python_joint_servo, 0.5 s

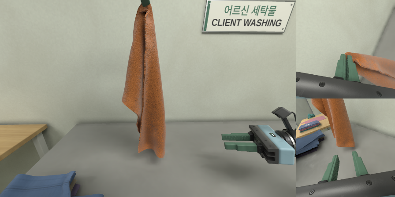R joints 105 77 -65 109 -34 44 -62, 536 -257 166, 35 89 -28, 93 -37 0, 32. L joints 161 7 -59 63 -116 87 -32, 598 9 564, 87 -29 -40, -47 -21 -86, 3. Torso joints 278. Base. Head 0 20. Camera 246 0 420, 94 0 -34, 0 -100 0
right.servo_j([1.832, 1.347, -1.135, 1.894, -0.595, 0.770, -1.077])
right.gripper.move(0.032)
left.servo_j([2.818, 0.130, -1.024, 1.108, -2.026, 1.510, -0.557])
left.gripper.move(0.003)
torso.move(0.278)
base.move(0.000, 0.000, 0.000)
head.move(0.001, 0.349)

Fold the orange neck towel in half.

right.servo_j([2.171, 1.325, -1.470, 2.201, -1.343, 0.451, -0.188])
left.servo_j([2.854, 0.070, -1.024, 0.951, -2.025, 1.471, -0.638])
left.gripper.move(0.000)
torso.move(0.277)
head.move(0.003, 0.351)
